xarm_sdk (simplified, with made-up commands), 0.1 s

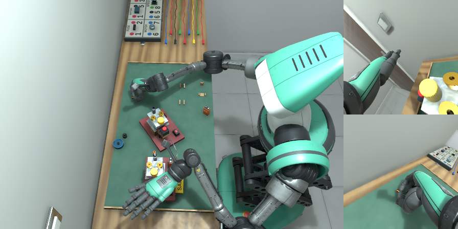R 685 -194 44, 33 16 -93, 50 -87 2, 0, tips 18 37 106, 19 52 108, 7 44 68, -10 41 60, -21 40 55. L 585 316 125, 36 31 -88, -67 -57 -47, 29, tips 55 -104 74, 26 -143 97, 4 -153 102, -18 -145 97, -40 -122 85. Base. Camera 485 662 1157, 2 -57 -82, -100 -3 0
right.set_servo_cartesian([685.0, -194.0, 43.7, 178.5, -21.5, 30.6])
right.set_gripper_position(0)
right.move_thumb(17.9, 36.9, 106.2)
right.move_index(19.0, 52.1, 108.5)
right.move_middle(6.8, 43.9, 67.6)
right.move_ring(-9.9, 41.4, 60.3)
right.move_little(-21.0, 40.1, 54.7)
left.set_servo_cartesian([584.8, 316.0, 124.6, -151.9, 0.0, -49.4])
left.set_gripper_position(258)
left.move_thumb(55.3, -104.0, 74.4)
left.move_index(26.4, -143.1, 96.9)
left.move_middle(4.2, -153.2, 102.0)
left.move_ring(-18.0, -144.8, 97.5)
left.move_little(-39.6, -122.4, 84.8)
base.move(0.0, 0.0, 0.0)

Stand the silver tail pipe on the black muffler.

right.set_servo_cartesian([679.8, -187.0, 51.7, 178.9, -25.8, 35.0])
right.set_gripper_position(3)
right.move_thumb(18.1, 39.2, 105.1)
right.move_index(19.5, 49.4, 107.1)
right.move_middle(6.7, 44.1, 67.2)
right.move_ring(-9.9, 41.4, 60.2)
right.move_little(-20.6, 40.2, 54.9)
left.set_servo_cartesian([584.9, 315.8, 124.5, -151.9, 0.1, -49.4])
left.set_gripper_position(260)
left.move_thumb(55.3, -104.1, 74.3)
left.move_middle(4.4, -153.0, 102.2)
base.move(0.0, 0.1, 0.0)
